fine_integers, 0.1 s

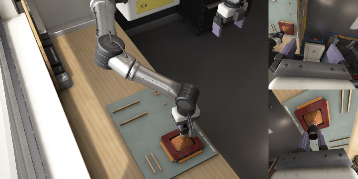R 649 -180 171, 1 0 -100, -16 -99 -1, 25. L 497 92 443, 0 0 -100, 0 100 0, 94. Camera 1130 -570 1096, -61 24 -75, 44 90 -7
64945,-17995,17137,-31268,2439,-92,2549,49704,9222,44336,-1,31416,-2,9400

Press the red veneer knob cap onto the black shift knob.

64919,-18003,17149,-31271,2436,-75,4049,49722,9236,44349,2,31413,-2,9400
